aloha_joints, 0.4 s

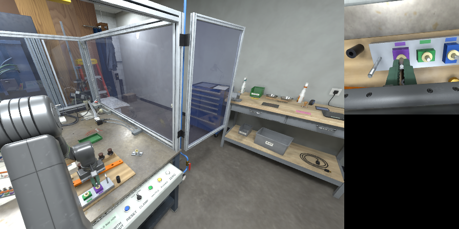R joints 10 39 92 0 49 -10, 514 -148 77, 0 0 -100, 0 100 0, 8. Torso joints 432. Base. Camera -107 -69 707, 61 -67 -42, -74 -67 0
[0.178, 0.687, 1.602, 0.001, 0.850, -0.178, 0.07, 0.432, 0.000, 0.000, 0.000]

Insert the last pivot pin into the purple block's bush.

[0.179, 0.718, 1.613, 0.001, 0.808, -0.179, 0.00, 0.432, 0.000, 0.000, 0.000]
